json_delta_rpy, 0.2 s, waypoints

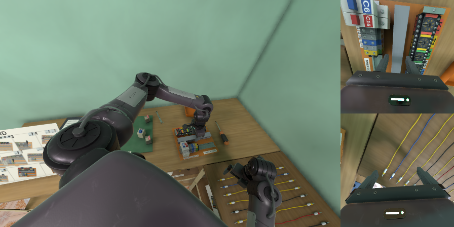R 431 -102 60, 0 0 -100, 0 -100 0, 110. L 512 202 47, 0 0 -100, 57 82 0, 48. Base. Head 43 48. Camera 113 55 712, 49 46 -75, 68 -73 0

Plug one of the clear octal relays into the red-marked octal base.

{"right": {"position": {"x": 0.2, "y": 0.0, "z": -0.3}}, "left": {"position": {"x": -0.3, "y": 0.6, "z": 1.1}, "rotation": {"roll": 0.0, "pitch": 0.1, "yaw": 0.0}}}
